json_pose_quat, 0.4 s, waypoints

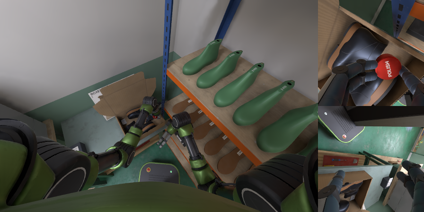R 309 -8 1061, -44 48 -76, -72 32 62, 110, tips 0 -64 151, 12 69 147, -12 59 147. L 543 94 956, 28 27 -92, -41 -84 -37, 41, tips 0 62 145, 12 3 136, -12 5 135. Base. Camera 102 4 1816, 52 4 -85, 7 -100 0
{"right": {"position": [0.309, -0.008, 1.061], "rotation": [0.072, 0.477, -0.808, -0.339], "gripper": 0.110, "thumb": [0.000, -0.064, 0.151], "index": [0.012, 0.069, 0.147], "middle": [-0.012, 0.059, 0.147]}, "left": {"position": [0.543, 0.094, 0.956], "rotation": [0.166, -0.952, 0.234, -0.106], "gripper": 0.041, "thumb": [0.000, 0.062, 0.145], "index": [0.012, 0.003, 0.136], "middle": [-0.012, 0.005, 0.135]}, "base": [0.000, 0.000, 0.000]}

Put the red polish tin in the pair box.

{"right": {"position": [0.308, -0.008, 1.062], "gripper": 0.111, "thumb": [0.000, -0.065, 0.151]}, "left": {"position": [0.543, 0.083, 0.906], "rotation": [0.162, -0.954, 0.230, -0.108], "gripper": 0.026, "thumb": [0.000, 0.035, 0.147], "index": [0.012, 0.018, 0.125], "middle": [-0.012, 0.015, 0.129]}}
